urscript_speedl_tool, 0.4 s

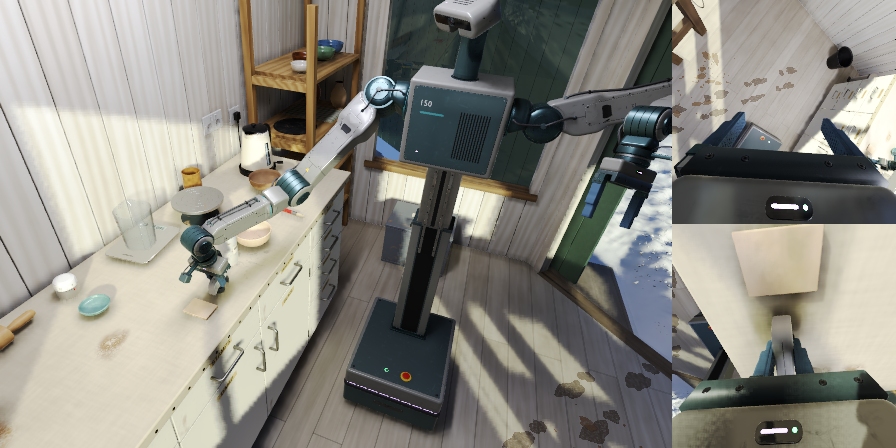R -329 878 929, 10 96 26, -94 0 34, 23. L 621 452 725, -23 90 -37, -94 -30 -16, 110. Camera 919, 3 57 82, 100 -5 0

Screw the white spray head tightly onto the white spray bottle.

speedl(in_tool([-0.085, 0.087, -0.142, -0.06, 0.26, -0.52]), a=5) # right
rq_move(255) # right
speedl(in_tool([0.000, 0.000, 0.000, 0.00, 0.00, 0.00]), a=5) # left
rq_move(0) # left
